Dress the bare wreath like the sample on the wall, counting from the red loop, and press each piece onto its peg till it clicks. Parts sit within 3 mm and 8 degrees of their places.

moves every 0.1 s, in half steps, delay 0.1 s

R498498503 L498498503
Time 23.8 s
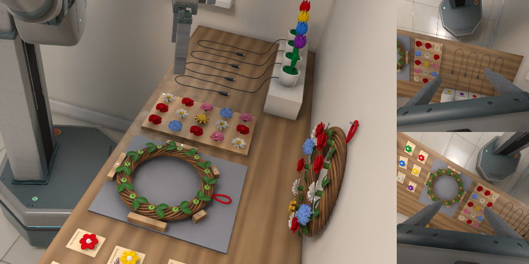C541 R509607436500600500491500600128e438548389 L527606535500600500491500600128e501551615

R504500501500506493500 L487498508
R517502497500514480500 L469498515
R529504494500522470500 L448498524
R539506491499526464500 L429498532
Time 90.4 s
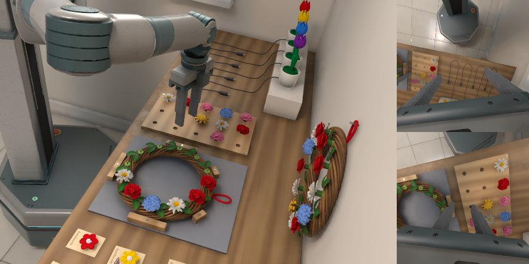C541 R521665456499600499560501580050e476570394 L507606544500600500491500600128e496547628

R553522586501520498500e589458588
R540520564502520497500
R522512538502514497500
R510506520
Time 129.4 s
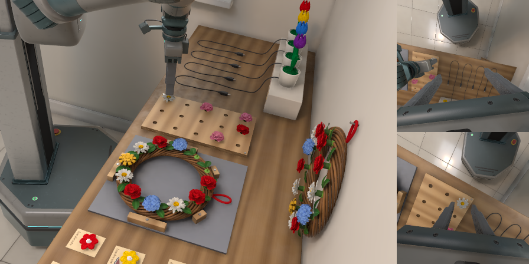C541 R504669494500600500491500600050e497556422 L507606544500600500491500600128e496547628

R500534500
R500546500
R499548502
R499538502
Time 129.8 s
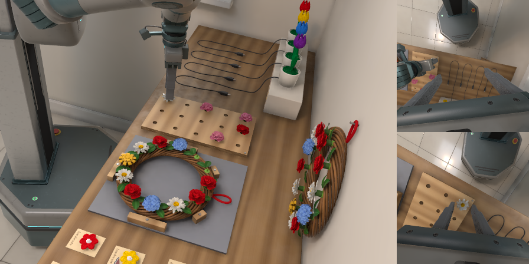C541 R504675493500600500491500600050e500560424 L507606544500600500491500600128e496547628

R499528502
hold
hold
hold
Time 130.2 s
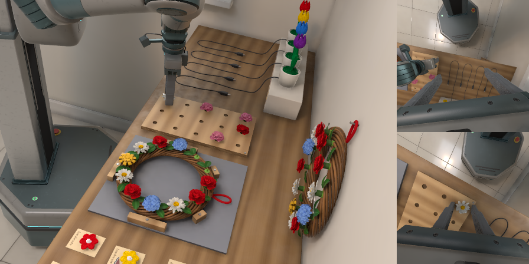C541 R504679493500600500491500600050e502562425 L507606544500600500491500600128e496547628

R499498502500500500474
hold
hold
hold
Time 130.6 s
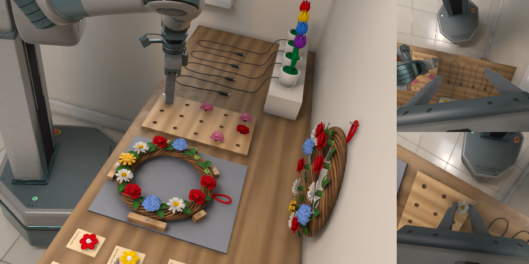C541 R505679493500600500491500600035e502562424 L507606544500600500491500600128e496547628

R497496500
R497482500
R497462500
R502434494
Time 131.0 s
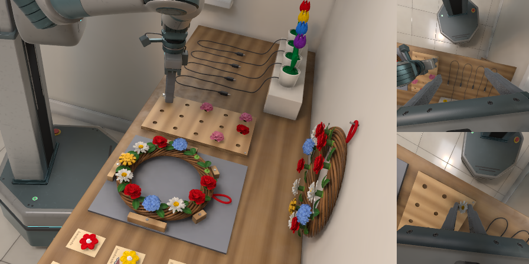C541 R505678493500600500491500600027e502562424 L507606544500600500491500600128e496547628

R506414482e450458463
R518416451e431472432
R530430418e417496407
R540458391e412522396
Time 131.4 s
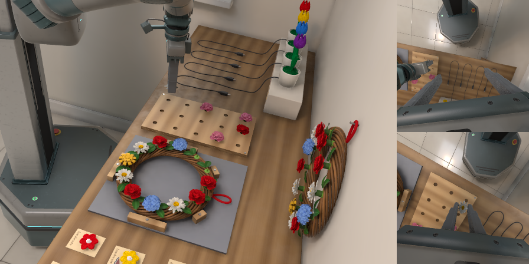C541 R507665489500600500491500600027e494555418 L507606545500600500491500600128e496547628

R547478375e414540397
R550492371e420550406
R551496369e424552417
R550498368e430552429
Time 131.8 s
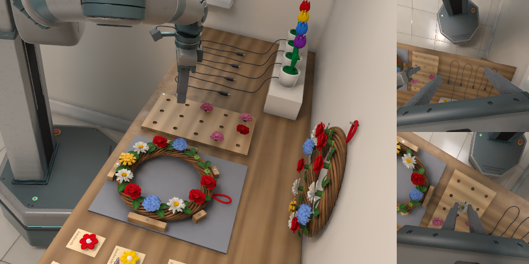C541 R515661469500600501491499600027e479560401 L507606544500600500491500600128e496547628

R550498368e435548440
R551500366e442550447
R551500369e451544459
R549500375e462542467
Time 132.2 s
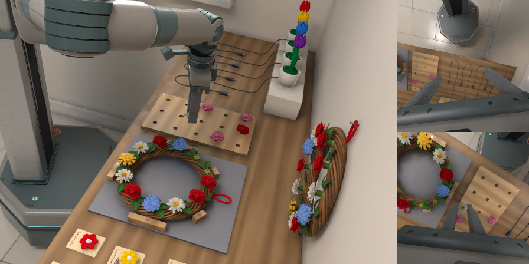C541 R523661447500600501491499600027e467569389 L507606544500600500491500600128e496547628

R545498384
R537498406
R526498430
R515498459
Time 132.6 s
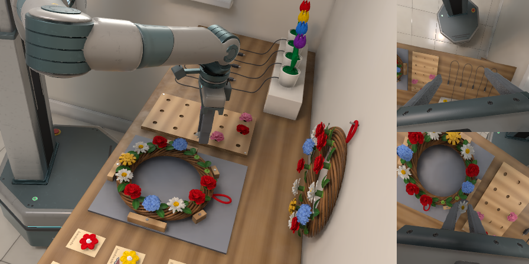C541 R530661429500600501491499600027e461575384 L507606544500600500491500600128e496547628

hold
hold
hold
hold
R481516499
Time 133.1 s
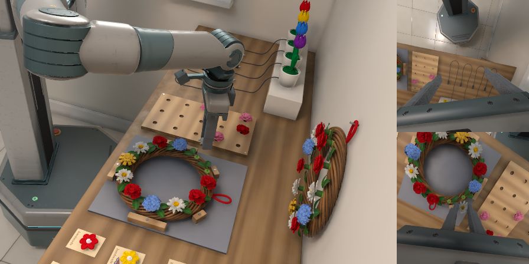C541 R532661425500600500491500600027e460576383 L507606544500600500491500600128e496547628

R467534498
R467542498
R480536500
R492528501
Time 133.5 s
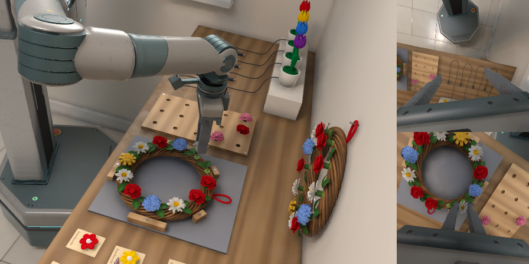C541 R528666425500600500491500600027e457579382 L507606544500600500491500600128e496547628

R496522502
R497514500
hold
hold
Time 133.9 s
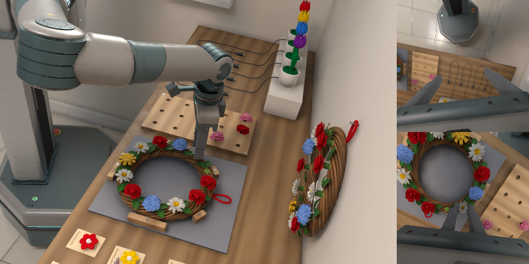C541 R528670425500600500491500600027e458580381 L507606544500600500491500600128e496547628

hold
hold
R496502502499500502523
hold
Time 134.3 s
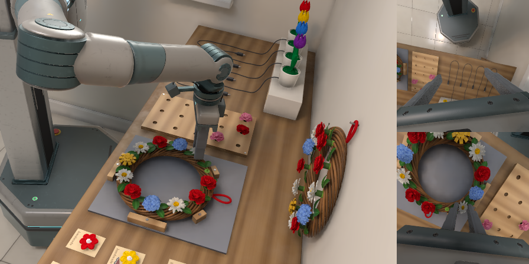C541 R528670425501600500491500600027e458580381 L507606544500600500491500600128e496547628

hold
hold
R499494502
R499478502
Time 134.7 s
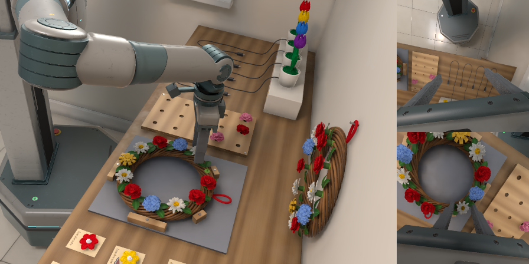C541 R528671425500600500491500600050e458580382 L507606544500600500491500600128e496547628

R499462502
R499460502
R497468500
hold
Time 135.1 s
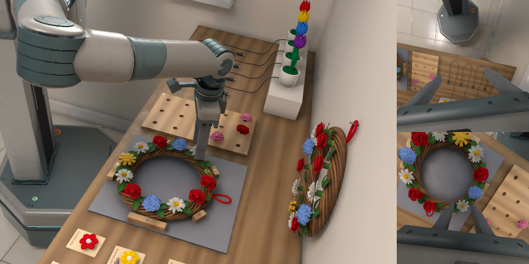C541 R528666425500600500491500600050e457579382 L507606544500600500491500600128e496547628

hold
hold
R499496502500500500464
hold
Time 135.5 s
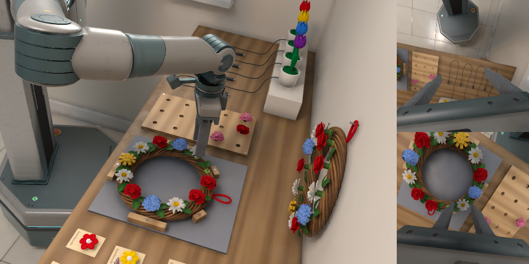C541 R528665425500600500491500600050e457579381 L507606544500600500491500600128e496547628

hold
hold
R496500502
R496510502
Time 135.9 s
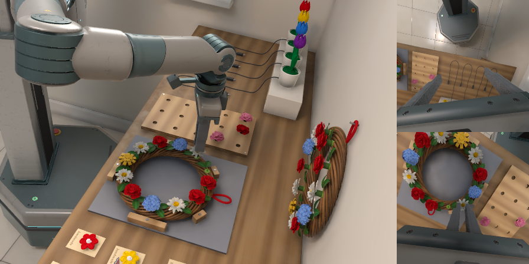C541 R528665425500600500491500600014e457578382 L507606544500600500491500600128e496547628

R496520502
R499528502
R499528502
R499524502
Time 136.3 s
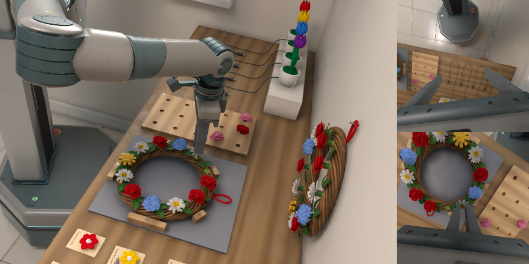C541 R528667425500600500491500600014e458579382 L507606544500600500491500600128e496547628

hold
hold
hold
R500492503502518501500e498502499
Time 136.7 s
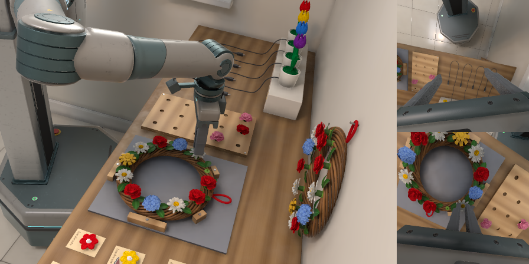C541 R528668425500600499491501600014e458579382 L506606544500600500491500600128e496547628

R507472510501534498536e508494506
R533464539501546498500
R561466572501548498500
R582480597500550500500
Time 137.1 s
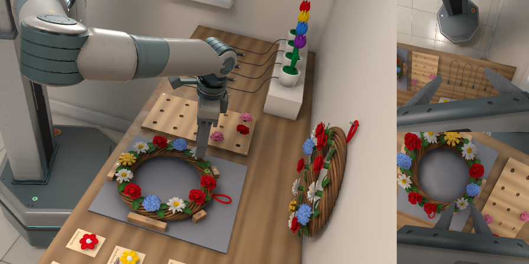C541 R530666426500600500505500600050e460578383 L507606544500600500491500600128e496547628

R594492609500550500500
R599502612500550500500
R597508611501550498500e619472605
R592514605501552498500e609488602
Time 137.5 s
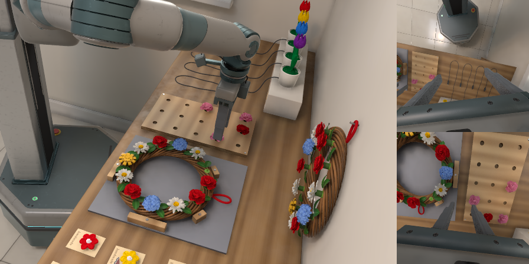C541 R544664442499600499533501594050e479566398 L507606545500600500491500600128e496547628

R582520595501552498500
R565522577500552497500
R547520557500548497500
R528512533500534497500
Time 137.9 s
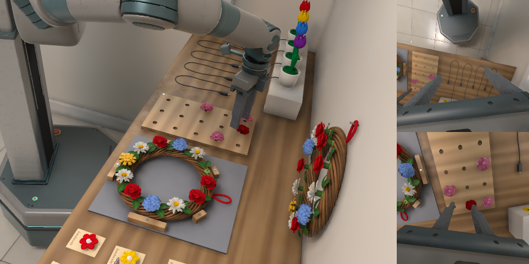C541 R558667458499600500559501580050e495564414 L507606544500600500491500600128e496547628

R513506517
hold
R499498502501502498500
hold
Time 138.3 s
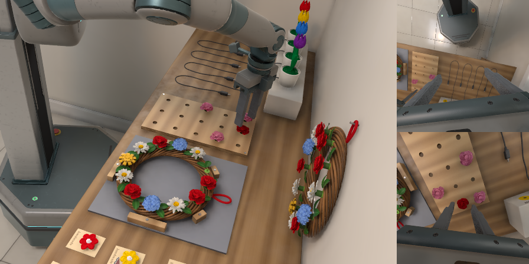C541 R562669462500600499571501571050e499564418 L507606544500600500491500600128e496547628

hold
R498516499
R500534497
R500546497
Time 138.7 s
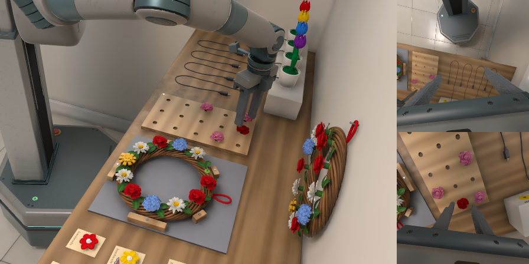C541 R562670462500600500571500571050e499565418 L507606544500600500491500600128e496547628

R501546498
R498538499
R499526502
hold
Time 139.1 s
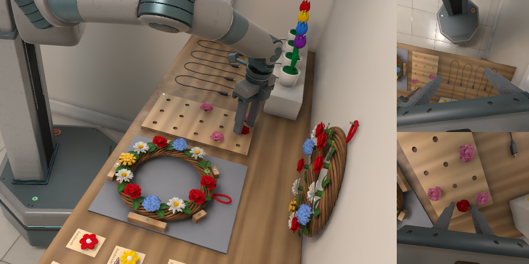C541 R563677461500600500571500571050e501568419 L507606544500600500491500600128e496547628

hold
hold
R497498500500500500474
hold
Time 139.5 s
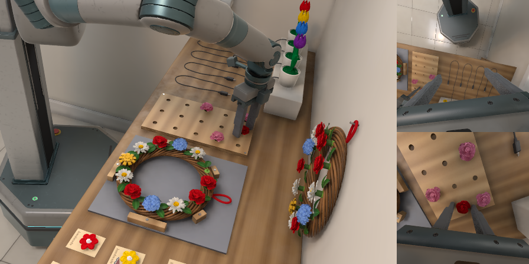C541 R562679461500600500571500571050e501569419 L507606544500600500491500600128e496547628

hold
hold
R498496503
R498482503
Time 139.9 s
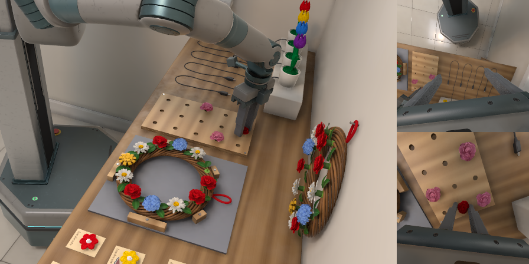C541 R562679461500600500571500571031e501569419 L507606544500600500491500600128e496547628

R497464500
R495436496
R489416485e473472480
R478414459
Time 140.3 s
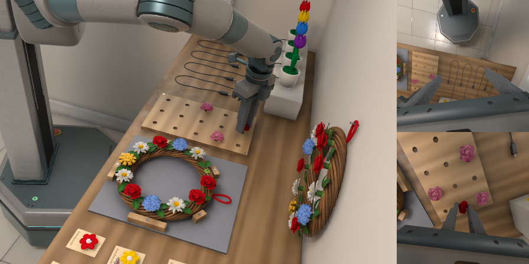C541 R562673461500600500571500571026e499565417 L507606544500600500491500600128e496547628

R462426430
R451452405
R444474390
R442490383
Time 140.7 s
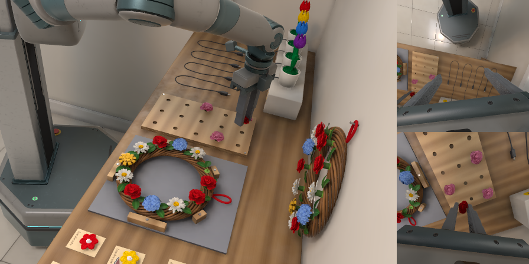C541 R558662452500600500571500571026e490563409 L507606544500600500491500600128e496547628

R439496381
R440498382
R439498383e414542427
R442498390
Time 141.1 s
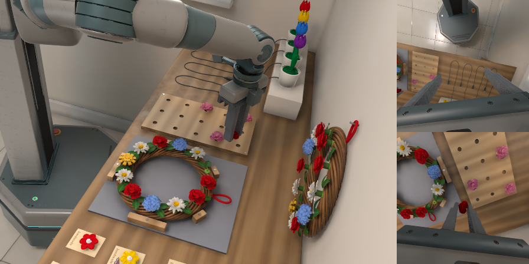C541 R547661429500600501571499571026e472568392 L507606544500600500491500600128e496547628

R447498399
R456498418
R468498439
R480498463
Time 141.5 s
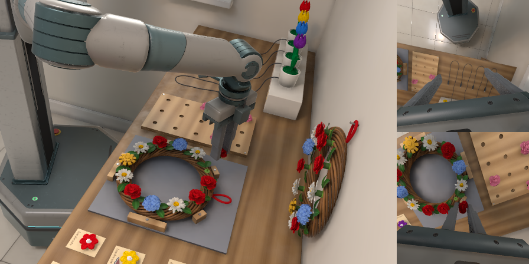C541 R540661415500600501571499571026e462573385 L507606544500600500491500600128e496547628

hold
hold
hold
hold
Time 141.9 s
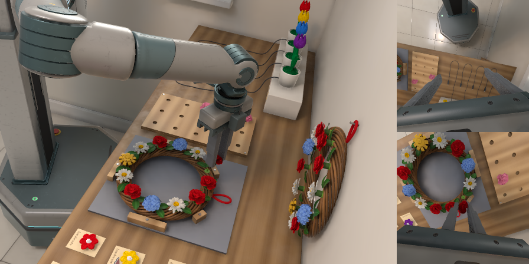C541 R538661410500600500571500571026e459575383 L507606544500600500491500600128e496547628

hold
hold
R496496502
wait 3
R486516512
R475534521
R475542521
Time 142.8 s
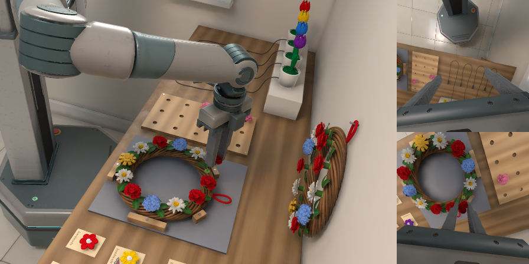C541 R537662410500600500571500571026e458575383 L507606544500600500491500600128e496547628

R482538514
R492528507
R498522503
hold
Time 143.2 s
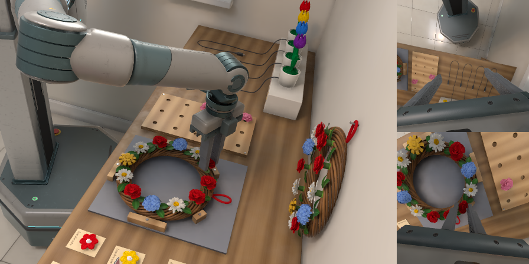C541 R534669413500600500571500571026e458577382 L507606544500600500491500600128e496547628

R499506502
hold
hold
hold
R497502500500500500523
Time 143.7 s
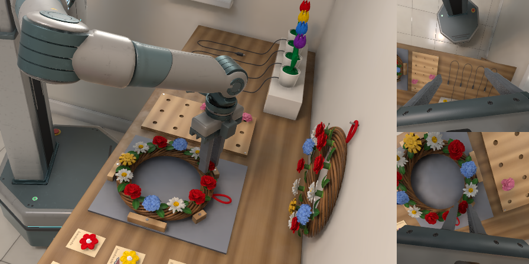C541 R534670413500600500571500571026e459578382 L507606544500600500491500600128e496547628

hold
hold
hold
R496484502
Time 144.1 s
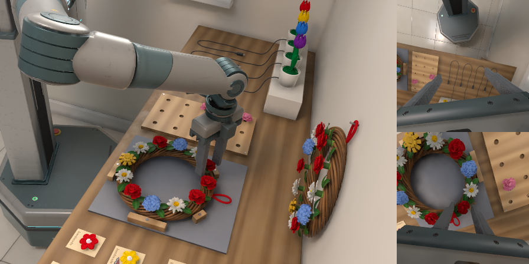C541 R534671413500600500571500571049e459578382 L507606544500600500491500600128e496547628

R496464502
R498454503
R498460503
R499474502
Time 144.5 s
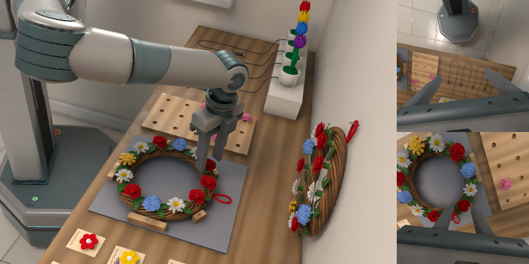C541 R534665413500600500571500571049e457577382 L507606544500600500491500600128e496547628

hold
hold
R497496500
R496496502500500500464
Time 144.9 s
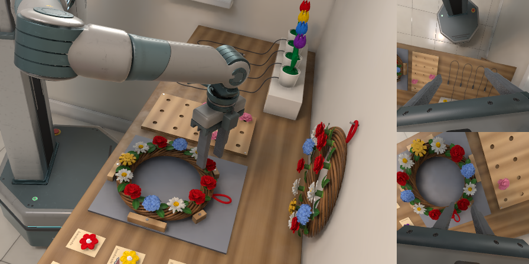C541 R534664413500600500571500571049e457576382 L507606544500600500491500600128e496547628

hold
hold
hold
R499504502
R499514502e507510500
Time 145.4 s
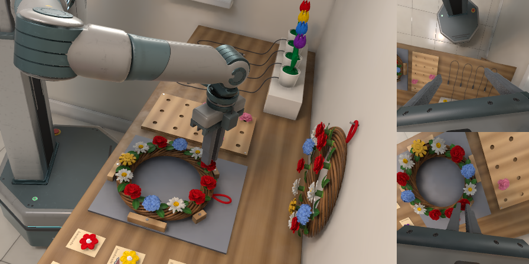C541 R534664413500600500571500571013e457576382 L507606544500600500491500600128e496547628

R497524500
R497530500
R497526500
hold
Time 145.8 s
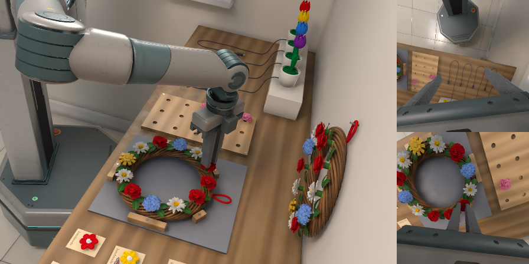C541 R534667413500600500571500571013e458578382 L507606544500600500491500600128e496547628

hold
hold
R497492500500484500500
R496464499500468500540
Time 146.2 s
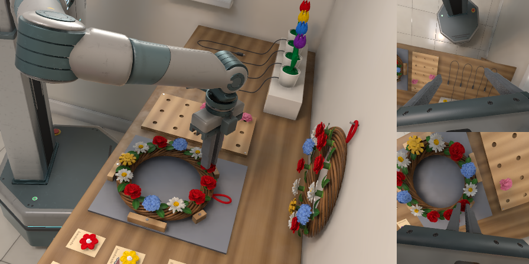C541 R534667413500600500571500571013e458578382 L506606544500600500491500600128e496547628

R493426500500456500540
R483392500500450500540
R464382496500450500540
R444390489500448500540
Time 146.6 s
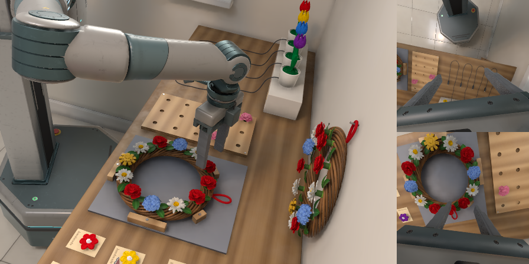C541 R534659412500600500555500584070e455576381 L507606544500600500491500600128e496547628

R424404482500450500534e437542471
R411416477499450502500e434564469
R405428477499450502500
R409438478499450502500
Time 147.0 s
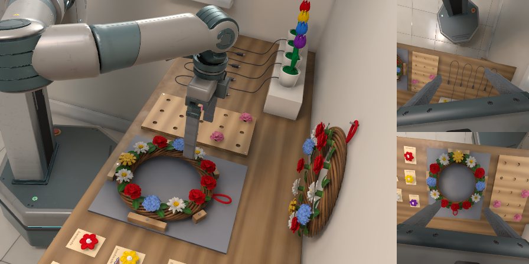C541 R523642410501600500528499596128e444582377 L507606544500600500491500600128e496547628

R426450483499448502500
R444462489499452502500
R465476494498466503500
hold
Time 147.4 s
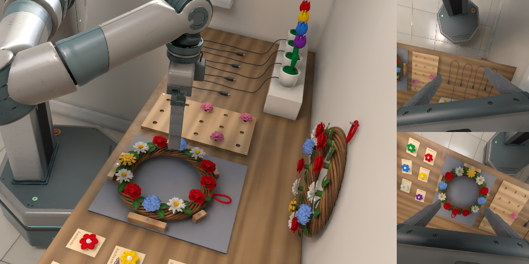C541 R511633407502600500500500600128e437595374 L507606544500600500491500600128e496547628

R491494498499492502500
hold
hold
hold
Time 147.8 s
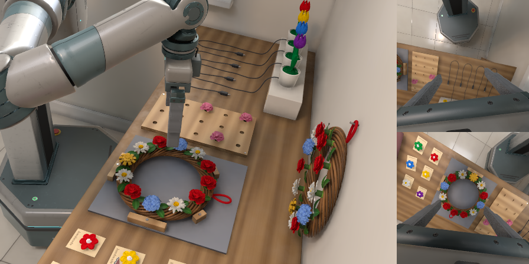C541 R509632406501600500491500600128e437596373 L507606544500600500491500600128e496547628

hold
R498498503
hold
hold
